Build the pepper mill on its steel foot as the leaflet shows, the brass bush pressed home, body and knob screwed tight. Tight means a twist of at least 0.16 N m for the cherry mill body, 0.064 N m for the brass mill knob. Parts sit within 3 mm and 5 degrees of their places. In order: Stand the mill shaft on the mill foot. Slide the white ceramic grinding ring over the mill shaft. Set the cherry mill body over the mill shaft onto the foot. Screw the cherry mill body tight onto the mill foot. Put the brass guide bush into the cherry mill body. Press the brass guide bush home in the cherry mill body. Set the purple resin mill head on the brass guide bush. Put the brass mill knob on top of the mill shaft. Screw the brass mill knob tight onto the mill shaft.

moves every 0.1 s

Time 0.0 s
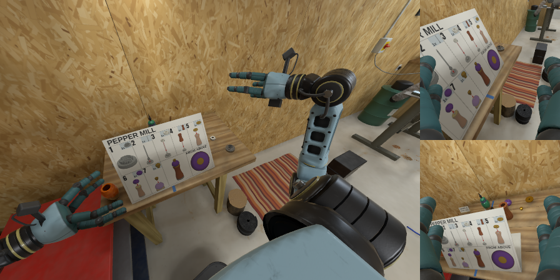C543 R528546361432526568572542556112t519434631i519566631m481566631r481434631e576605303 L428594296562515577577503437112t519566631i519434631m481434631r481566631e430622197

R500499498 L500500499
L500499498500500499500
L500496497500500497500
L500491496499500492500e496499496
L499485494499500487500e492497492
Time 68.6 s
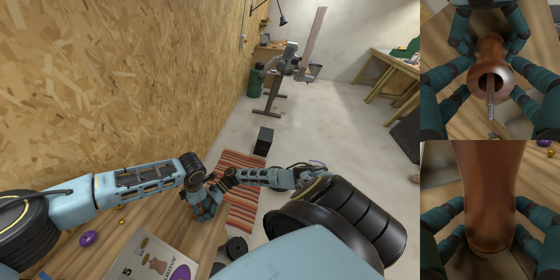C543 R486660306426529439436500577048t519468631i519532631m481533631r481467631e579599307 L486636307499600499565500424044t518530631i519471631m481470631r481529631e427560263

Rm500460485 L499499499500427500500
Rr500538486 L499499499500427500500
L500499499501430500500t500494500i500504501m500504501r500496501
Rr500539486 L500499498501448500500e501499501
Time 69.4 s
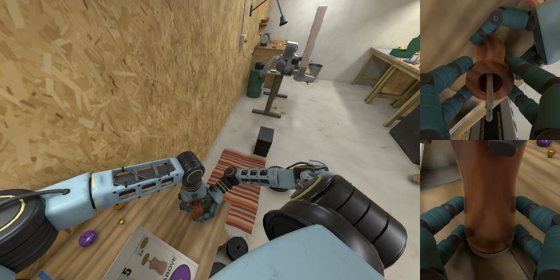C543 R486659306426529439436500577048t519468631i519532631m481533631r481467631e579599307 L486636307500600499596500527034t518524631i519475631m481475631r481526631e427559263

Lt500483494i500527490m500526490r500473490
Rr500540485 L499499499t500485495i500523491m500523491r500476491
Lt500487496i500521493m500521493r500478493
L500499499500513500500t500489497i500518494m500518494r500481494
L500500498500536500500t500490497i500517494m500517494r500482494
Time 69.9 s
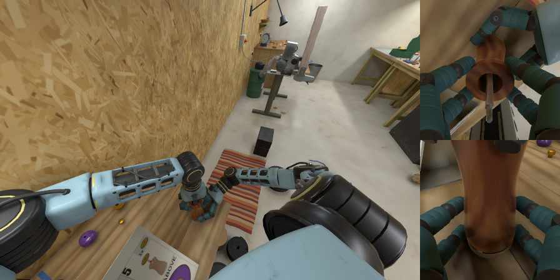C543 R486659306426529439436500577048t519468631i519532631m481533631r481467631e579599307 L486636307500600498597500523030t519522630i519477630m481477631r481524631e427559263

L500501498500557500500i500516495m500516495r500483494
L500501499500568500500t500491497r500483495e503501501
L499501499500572500500m500515495
L499501499501573500500
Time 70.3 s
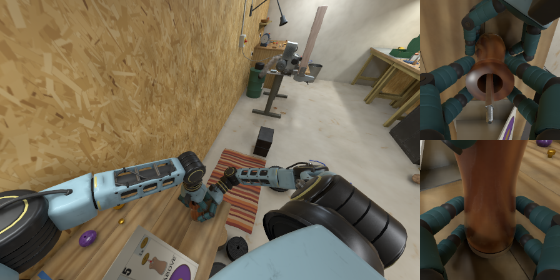C543 R486659307426529439437500577048t519468631i519532631m481533631r481467631e579599307 L486636307499600498588500453030t519522630i519477630m481477630r481524631e427559263

L499501499501573500500e500499500
L499501498500573500500t499490497i500517494m500517494r500481494
L499501499500574500500
L500501499500574500500t499489497i500518494m500518494r500480493e500500500
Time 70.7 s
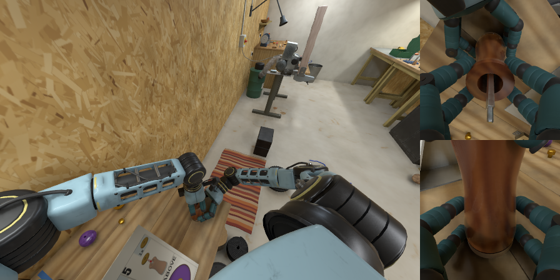C543 R486659307426529439437500577048t519468631i519532631m481533631r481467631e579599307 L486636307499600500521500402030t519523630i519477630m481477630r481524631e427559263

L499500499500574500500
L499500499500573501500
L499501499500573500500e500499500
L499501499500573500500
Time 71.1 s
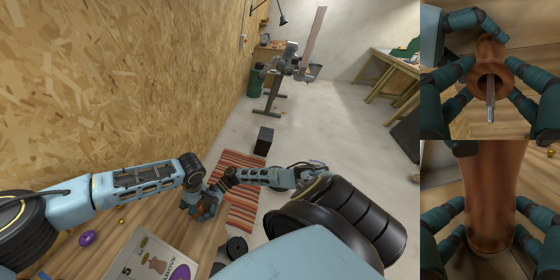C543 R486659307426529439437500577048t519468631i519532631m481533631r481467631e579598307 L486636307499600501439500421030t519523630i519477630m481477630r481524631e427559263

L499501499500573500500
L499501498501574500500e499500500
L499500499501574500500
L499500499501574501500
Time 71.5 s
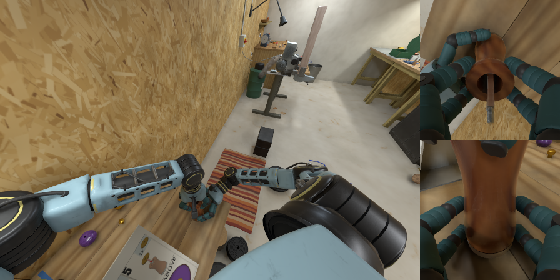C543 R486660307426529439437500577048t519468631i519532631m481533631r481467631e579599307 L486636307501600502400501496030t519522630i519477630m481477630r481524631e426559263

L500501499500573501500
L500501499500573501500e501500500
L499500499500573500500
L499500499500574500500
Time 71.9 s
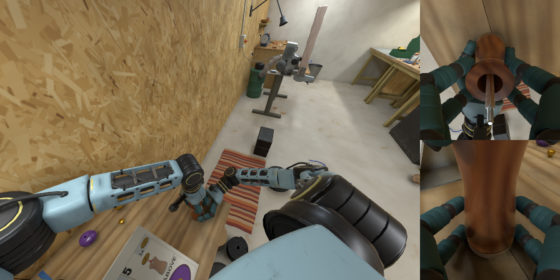C543 R486660307426529439437500577048t519468631i519532631m481533631r481467631e579599307 L486636307501600501432500574029t519522630i519477630m481477630r481524631e426559263

L500500499500574500500e501501500
L500501499501574500500t500490497i501517494m501517494r501481493
L500501499501573500500
L500500499501573500500e504500502
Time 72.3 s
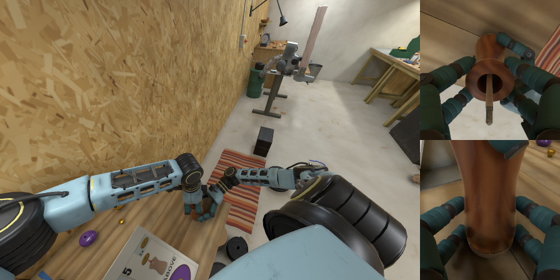C543 R486660307426529439437500577048t519468631i519532631m481533631r481467631e579599307 L486637307502600500513500599029t519522630i519477630m481477630r481524630e426560262

L500500499500562500500t500495499i500509498m500509498r500491498
L500499499500541500500t499500500i500501500m500501500r500500501
L500498499501508500500t500503500i500498500m500498500r500502500
L499498498501472500500t500504500i500496500m500496500r500504500
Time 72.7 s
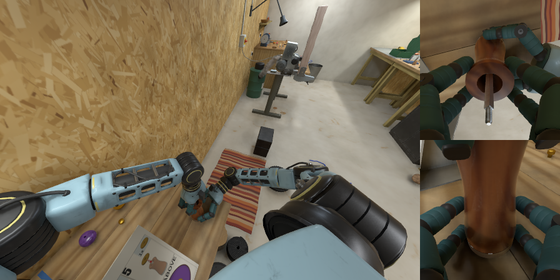C543 R486660306426529439437500577048t519468631i519532631m481533631r481467631e579599307 L486636307501600499561500579032t519523630i519475631m481475631r481526631e426560263

L499499498501445500500t500504500e499498500
L500499498500432500500
L500499498500427500500m500499500
L500499498500426500500e502499501
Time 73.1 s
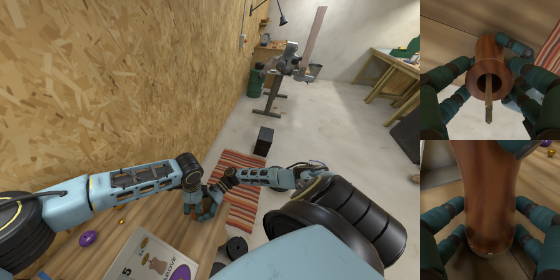C543 R486660306426529439436500577048t519468631i519532631m481533631r481467631e579599307 L486636307501600500495500600039t519527630i519472631m481472631r481529631e426559262

L500500498500426500500t500502500i500499500m500499500
L500500499500426499500
L500500498500426499500t500502501i500499500m500499500r500501500e500499500
L500499499500426499500i500499500
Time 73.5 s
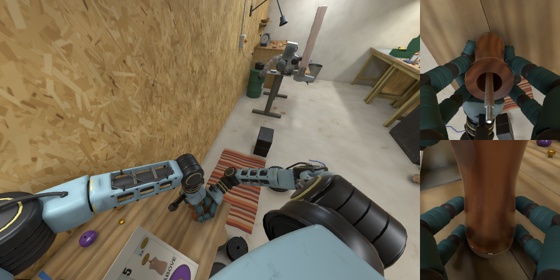C543 R486660306426529439436500577048t519468631i519532631m481533631r481467631e579599307 L486636307501600501420500560041t519529630i519471631m481471631r481529631e426560262

L500499498500426500500m500499500
L500499498500426500500e503499501
L500500498500426500500
L499500499500426500500e502499500
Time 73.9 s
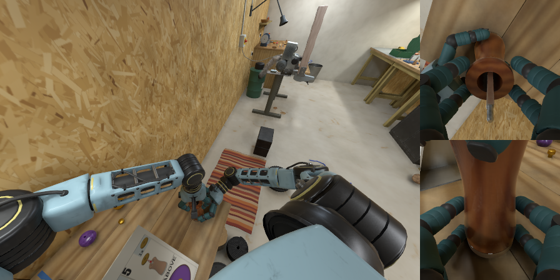C543 R486660306426529439436500577048t519468631i519532631m481533631r481467631e579599307 L486636307499600502403500477043t519530631i519471631m481471631r481530631e426559263

L500500499500426499500
L500499499500426499500e503499501
L500499498500426500500
L499499498500427500500
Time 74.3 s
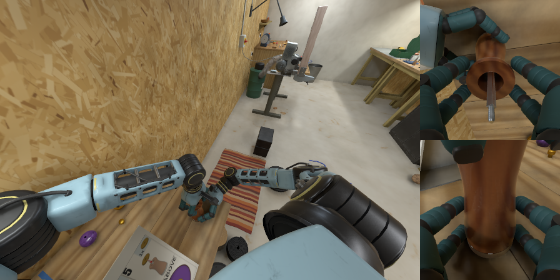C543 R486660306426529439436500577048t519468631i519532631m481533631r481467631e579599307 L486637307499600501456500410043t519530631i519471631m481470631r481530631e427559263

L499500498500427500500e502501501
L500499499501426500500
L500499499501426500500
L500499499501426500500e501499500
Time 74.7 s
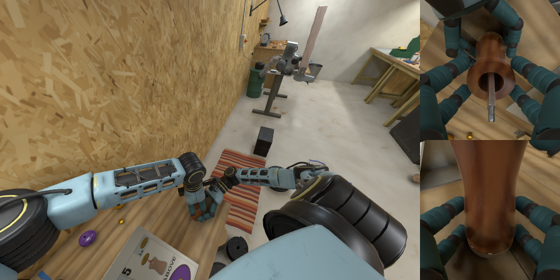C543 R486659306426529439436500577048t519468631i519532631m481533631r481467631e579598307 L486636307498600500541500409043t519530631i519471631m481470631r481530631e427559263

L499500498500438500500t500495500i500504500m500504500r500495500
L500500498500459500500
L500500498500479500500t500495500m500504500
Lt500497500i500504500m500504500r500501500
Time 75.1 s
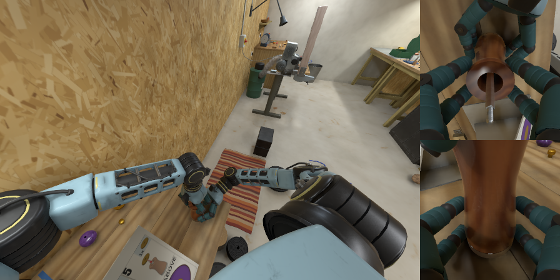C543 R486660306426529439436500577048t519468631i519532631m481533631r481467631e579599307 L486637307499600499584500445035t519525631i519474631m481474631r481526631e428559263

Lt500489497i500516496m500516496r500483496
Lt500479491i500531487m500531487r500468486
Lt499476489i500535483m500535483r500463482
Lt499481492i500529487m500528487r500470486
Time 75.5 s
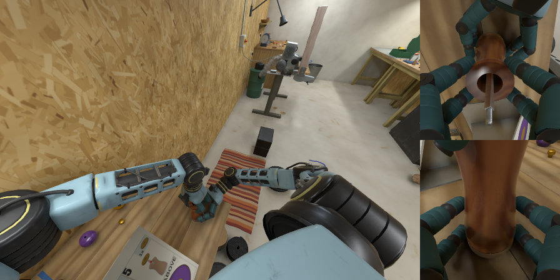C543 R486660306426529439436500577048t519468631i519532631m481533631r481467631e579599307 L486637307499600499585500447029t519522630i519477630m481477630r481523630e428560263

Lt499485495i500525490m500524490r500475490
Lt499487496i500522492m500522492r500478492
L500497499t499488497i500520493m500520493r500480493
Lt499489496i500519493m500519493r500481493
Lt500489497i500518494m500518494r500482494
Lt500490497i500517494m500516494r500483494
Li500516495m500516495
Lr500483495
hold
L499498498500504500500
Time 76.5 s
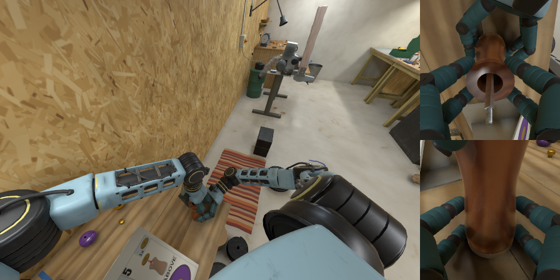C543 R486660306426529439437500577048t519468631i519532631m481533631r481467631e579599307 L486637307499600499585500447030t519523630i519477630m481477630r481524631e428559263

L499500498500524500500t499494499i500510497m500510497r500489497
L500502498500547500500m500509497e501499500
L500502498500564500500i500511497m500510497r500488497
L500502498500571500500t499493498i500512497m500511497r500486496
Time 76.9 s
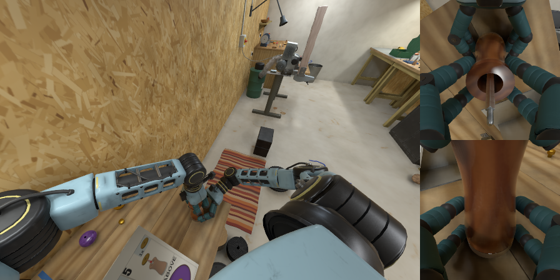C543 R486660307426529439437500577048t519468631i519532631m481533631r481467631e579599307 L486637307498600499554500416031t519523631i519476630m481477630r481524631e428559263

L499501498500573500500t500491497i500514496m500513496r500484495
L499501498500573500500t500490497i500516495m500515495r500483494e498500499
L499501498500574500500
L499501499500574500500m500516495
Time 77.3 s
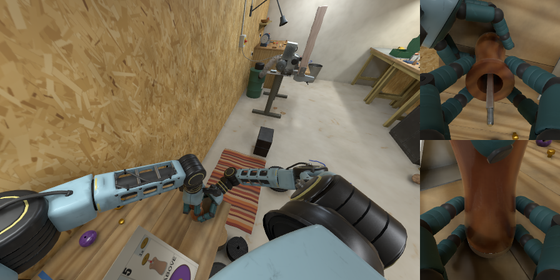C543 R486660307426529439437500577048t519468631i519532631m481533631r481467631e579599307 L486637307499600501471501404030t519522630i519476630m481477630r481524630e427559263

L499501499500574500500i500517494r500482494e498500499
L499501499500573500500
L499501498500573501500
L499501498500573501500e500499500
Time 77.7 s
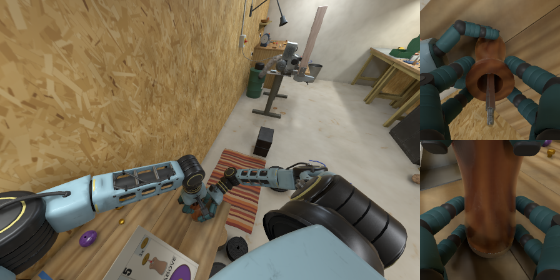C543 R486660307426529439437500578048t519468631i519532631m481533631r481467631e579599307 L486637307500600502408501460030t519522630i519477630m481477630r481524630e426560263

L499501498500574501500
L499501499500570500500
L499501499500550500500
hold
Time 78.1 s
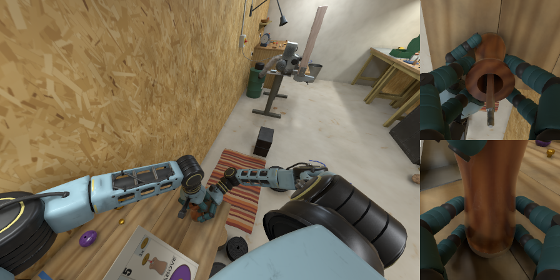C543 R486660306426529440437500578048t519468631i519532631m481533631r481467631e579599307 L486637307501600501407500537029t520522630i519477630m481478630r481523630e426560262

Lt498492498i500515495m500513496r500485495
hold
L500500499500502500500t498493498i500514496m500511497r500487496
Lt498494498
Li501513496m501510497
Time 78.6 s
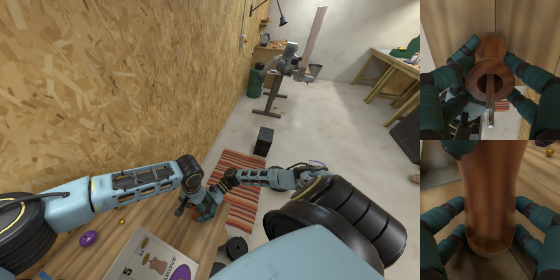C543 R486660307425529440438500578048t519468631i519532631m481533631r481467631e579599307 L486638307501600501410501544029t520522630i519477630m481478630r481523630e426560262

Li501514496m501510497
Rt500488500i500512500m500471492r500529492 Lt499497499i500507498m500505498r500494498
Rt500487500i500513500m500474493r500526493 Lt500499500i500501500m500501500r500501500
Rt500488500m500476494r500524494 Lt500502500i500498500m500498500r500502500
Rm500478496r500522495 Lt500504500i500496500m500496500r500504500
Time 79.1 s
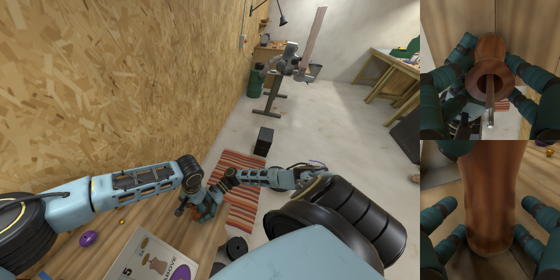C543 R486660307425529440437500578070t519456631i519543631m481533631r481466631e579599307 L486638307501600501410500544032t520523630i519475630m481477630r481524630e426560262

Rm500480496r500520495 Lt499508500i500493500m500493500r500507500
Rm500482497r500518496 Lt499509501i500492501m500492501r500507501
Rm500484497r500516497 Lt499507501i500494501m500492501
Rm500486498r500513497 Lt499503501i500498501m500496501
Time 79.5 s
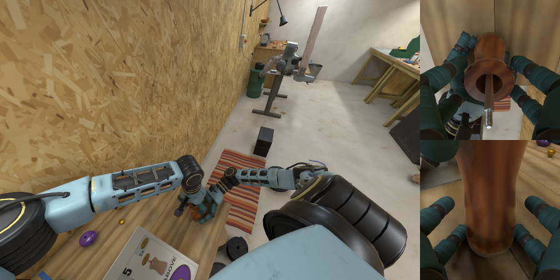C543 R486660306426529439437500577074t519454631i519545631m481534631r481467631e579599307 L486638307501600501411500545048t520532631i519468631m481469631r481531631e426560262

Rm500488498r500511498 Lm500499500
Rm500490499r500509498 Li500501500
Rm500492499r500507499
Rm500495499r500505499
Rm500497500r500503500
Rm500499500r500501500
Rm500501500r500499500
Rm500502500r500497500
Rm500504500r500495500
R500499499m500505500r500493500
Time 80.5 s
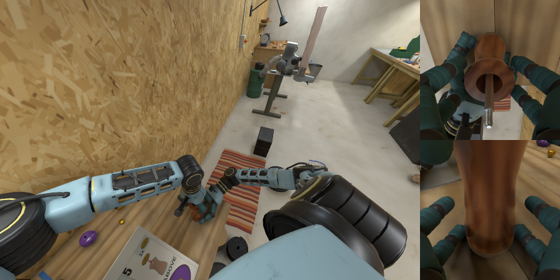C543 R486660306426529439436500577074t519454631i519545631m481537631r481463631e579599307 L486638307501600501411500545049t519532631i519468631m481468631r481532631e426560262

Rm500508500r500492500
hold
Rm500505500r500496500
hold
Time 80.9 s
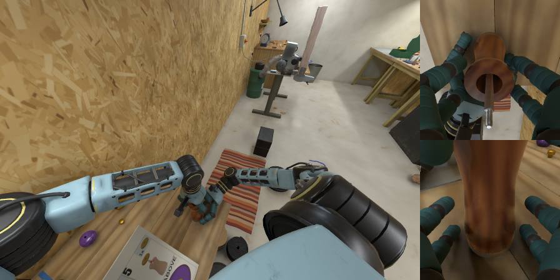C543 R486660307426529439436500577074t519454631i519545631m481545632r481455631e579599307 L486638307501600501411500545049t519532631i519468631m481468631r481532631e426560262

hold
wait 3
L500495498
L500487498
L498475498500502501500t500512500i500488500m500488500r500512500
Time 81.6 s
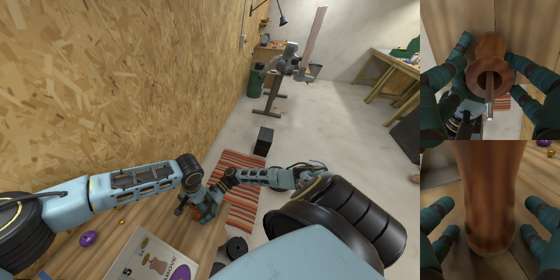C543 R486660307426529439436500577074t519454631i519545631m481545632r481455631e579599307 L486635307501600501411500545049t519533631i519468631m481468631r481532631e426560262

Re500500500 L496463498499504501500e496480499
L490454497497509502500r500511500e493475497
L481448497495514503500
L473447496494519505500
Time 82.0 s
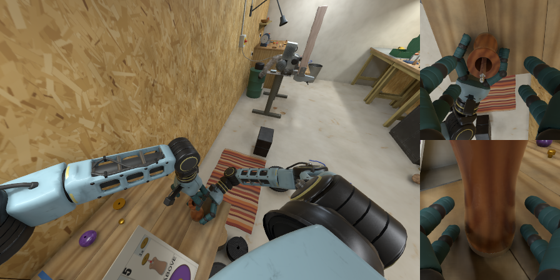C543 R486660307426529439436500577074t519454631i519545631m481545632r481455631e579599307 L482619306498600498416500555071t519544631i519457631m481457631r481543631e423552261

L466449496493521506500
R504498502 L462456497493521506500
R512495509 L459464499493521507500
R520493515 L457474500492521508500
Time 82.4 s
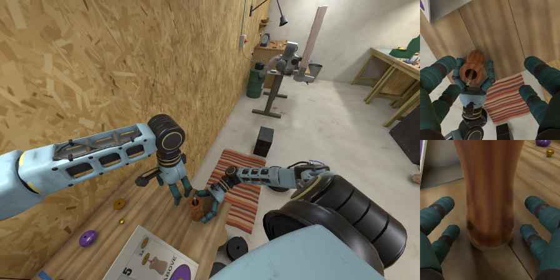C543 R488659308426529439437500577074t519454631i519545631m481545632r481455631e580598307 L469605306490599492433499574072t519544631i519456631m481456631r481544631e418545258

R524491519 L455484502492521510500e495489495
R520492516 L453494503492520511500e496492496
R512495509 L452503504492519512500e497496497
L451510504493519512500e496500498
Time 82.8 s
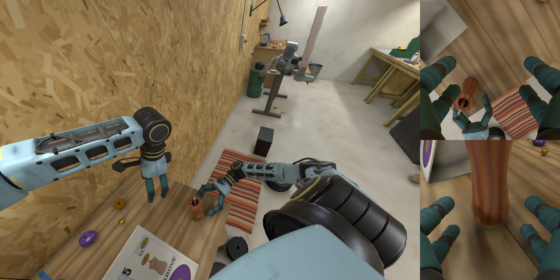C543 R494657313426529439437500577075t519454631i519545631m481545632r481455631e582595308 L453603307476596487452500588072t519544631i519456631m481456631r481544631e416542257

L451514503494520512500e494502497
L452518502495520513500e493502496
L453520501496520513500
L454523501497520513500
